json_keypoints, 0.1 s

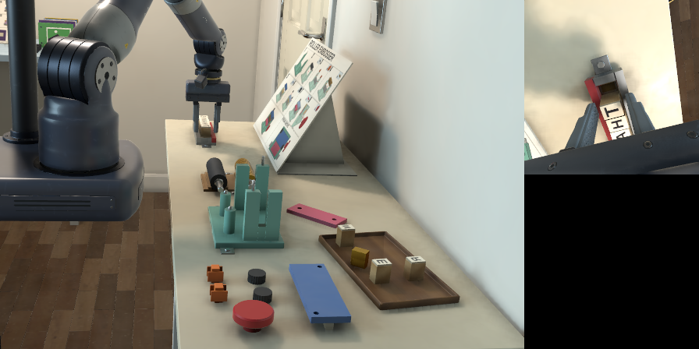R 336 473 37, 0 0 -100, -100 1 0, 40. Base. Camera 178 -1232 490, 17 93 -32, 98 -16 7
{"arm": {"points": [336.5, 472.6, 157.4, 366.3, 472.2, 37.3, 306.4, 473.1, 37.4]}, "base": [0.0, 0.0, 0.000]}

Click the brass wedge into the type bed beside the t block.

{"arm": {"points": [335.9, 473.3, 168.4, 365.9, 472.9, 48.4, 305.9, 473.8, 48.4]}}
